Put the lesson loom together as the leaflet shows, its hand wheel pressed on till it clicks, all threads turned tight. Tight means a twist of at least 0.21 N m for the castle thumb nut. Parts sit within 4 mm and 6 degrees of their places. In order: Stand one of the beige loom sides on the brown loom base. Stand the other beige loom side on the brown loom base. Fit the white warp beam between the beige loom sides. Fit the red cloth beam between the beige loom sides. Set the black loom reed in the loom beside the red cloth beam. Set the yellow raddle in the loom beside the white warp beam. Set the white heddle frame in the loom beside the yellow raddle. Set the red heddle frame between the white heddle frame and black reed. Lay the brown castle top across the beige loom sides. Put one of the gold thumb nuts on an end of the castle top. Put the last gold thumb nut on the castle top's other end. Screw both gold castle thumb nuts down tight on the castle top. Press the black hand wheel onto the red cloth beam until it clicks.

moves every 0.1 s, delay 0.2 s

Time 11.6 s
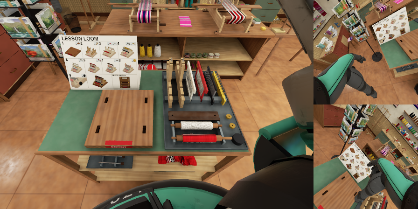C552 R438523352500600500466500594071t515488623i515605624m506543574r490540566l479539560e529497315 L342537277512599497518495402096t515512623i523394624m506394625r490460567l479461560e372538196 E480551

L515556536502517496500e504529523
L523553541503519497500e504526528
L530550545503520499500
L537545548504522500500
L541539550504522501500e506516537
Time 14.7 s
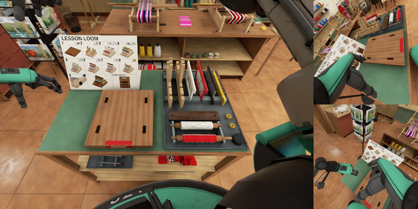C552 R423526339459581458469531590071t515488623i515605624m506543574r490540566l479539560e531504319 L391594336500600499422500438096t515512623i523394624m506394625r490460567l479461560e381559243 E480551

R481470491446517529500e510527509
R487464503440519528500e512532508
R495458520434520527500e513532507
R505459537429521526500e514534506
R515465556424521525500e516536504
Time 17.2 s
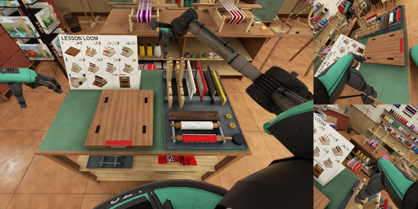C552 R506586407484598515483482597071t515488623i515605624m506543574r490540566l479539560e572561312 L391594336500600499422500438096t515512623i523394624m506394625r490460567l479461560e381559243 E480551

R518505491491510499500
R513503493493507499500
R508502496496504499500
hold
hold
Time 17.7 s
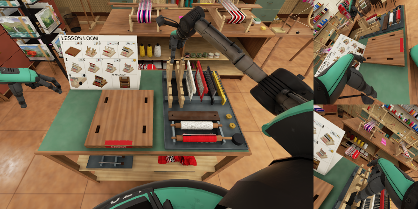C552 R515590401485599501500499600071t515488623i515605624m506543574r490540566l479539560e574561311 L391594336500600499422500438096t515512623i523394624m506394625r490460567l479461560e381559243 E480551

R499499499500500500500
hold
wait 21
R500508500t500503501i500492502
R499516500t500505502i500491502
R499521500
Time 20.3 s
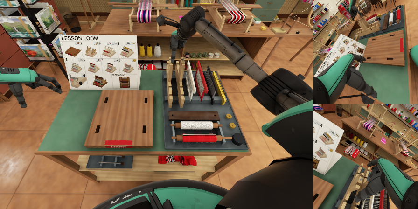C552 R515590401486599500501500600071t515488623i515605624m506543574r490540566l479539560e574561311 L391594336500600499422500438096t515512623i523394624m506394625r490460567l479461560e381559243 E480551

R499521500t500505501
R500521500t500502500
R500520499t500505501i500495501m500500499r500500499l500500499
R500517499t500501500i500499500m501500500r500500501l500500499
R500513500t500504500i500497500r500500501l501500500
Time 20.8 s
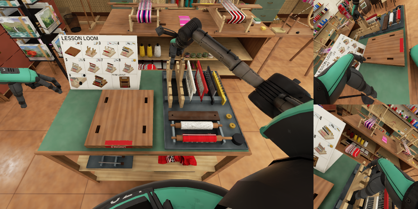C552 R515600401486599500501500600060t515495625i515597626m506543574r490540566l479539560e574564309 L391594336500600499422500438096t515512623i523394624m506394625r490460567l479461560e381559243 E480551

R500508500m500500501l500500501
Ri500497499
Rt500503500i500497500
Rt500503500i500496500r500500499
Rt500503500i500495500
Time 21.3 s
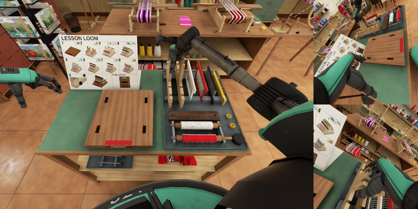C552 R515606401486599500501500600053t515499625i515591625m506543575r490540567l478539560e573566308 L391594336500600499422500438096t515512623i523394624m506394625r490460567l479461560e381559243 E480551

Rt500503500
Rt500503500i500501500
R500500500499500501500
Rt500503500
R500499499500500500500
Rt500503500i500501500
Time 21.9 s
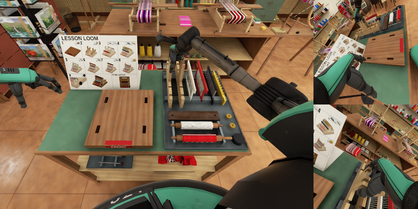C552 R515606401485599500501501600046t516504625i515589626m506543575r490540566l478539560e573566308 L391594336500600499422500438096t515512623i523394624m506394625r490460567l479461560e381559243 E480551

R500500500t500503500
hold
Rt500503500i500501500
hold
Rt500502500
Rt500502500i500501500
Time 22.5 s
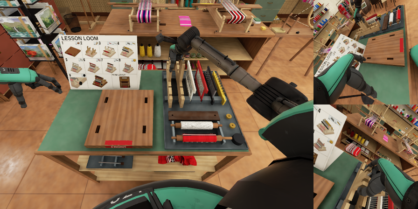C552 R515606401485599500501500600042t516510625i515591626m506543575r490540566l478539560e573566308 L391594336500600499422500438096t515512623i523394624m506394625r490460567l479461560e381559243 E480551

hold
Rt500502500
Rt500502500i500501500
Rt500498500
Rt500503499i500495500m500500499l501500499
Rt500509499i500489500m500500497r500500497l501500497
Rt500515498i501485500
Rm500500497r500500497l501500497
Rt501516498i501485499m500500497r500500497l501500497
Rm500500497
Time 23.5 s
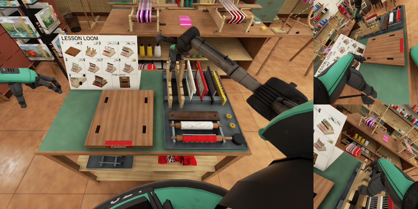C552 R515606401485599500501500600037t515513624i515587626m506544572r490540563l479539557e573566308 L391594336500600499422500438096t515512623i523394624m506394625r490460567l479461560e381559243 E480551

Rm500500497r500500497l500500498
Rm500500497r500501497l500500498
R500498500
Rm500500497r500501498l500501498
hold
Rm500500497r500501498
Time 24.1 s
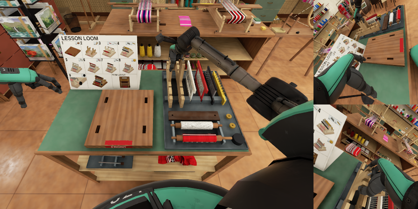C552 R515606401485599500501500600037t515513624i515587625m506544567r490540559l479539553e573566308 L391594336500600499422500438096t515512623i523394624m506394625r490460567l479461560e381559243 E480551

hold
Rm500501498l500501499 L500502499t500496501i500507501m500504500
Rr499501499 L498510499t500491501i500513501m500509500
R500496499 L496518499500500501500t500489501i501514501m500512500
R500493499 L495520499t500487500i501512500m500512500
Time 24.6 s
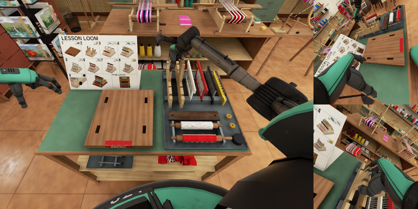C552 R515606401485599500501500600037t515513624i515587625m506544563r490541557l478541552e573566308 L391594336500600499422500438096t515510624i523399625m506396625r490460567l479461560e381559243 E480551

R500489500 L496516499t500488500i500511500m500512500
R499484499 L498508499t500487500i500511500m500512500
R499479497 Lt500487500i500505500m500512500
R497475494 Lt500495500i500505500m500505500
R495475489 Lt500497500i500504500m500505500
